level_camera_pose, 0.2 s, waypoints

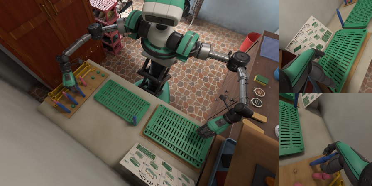R -443 853 480, 0 100 -1, 20 -1 -98, 32, tips 15 24 124, 24 70 125, 6 72 125, -10 40 66, -21 39 59. L 400 805 190, 0 100 0, 89 0 45, 96, tips 15 12 123, 21 -106 124, 4 -106 125, -13 -107 122, -28 -104 102. Base. Camera 1820, 1 89 46, 100 -1 0
R389713370500600499520499402032t500500500i500500500m500500500r500500500l500500500 L600701298500600500589500545096t500500500i500500500m500500500r500500500l500500500 B500500500

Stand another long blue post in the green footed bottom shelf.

R389717370500600499520499402023t500504499i500498500m500497499l500501499
